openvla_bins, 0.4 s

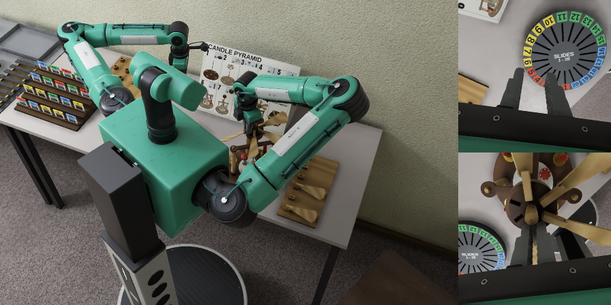R 66 -82 1623, 4 63 78, 46 68 -57, 7. L -177 -286 1791, 1 64 77, -4 77 -64, 28. Base. Camera 1473, -1 -64 -77

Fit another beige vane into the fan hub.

128 127 127 128 128 128 0 128 128 128 128 128 128 65 128 128 128
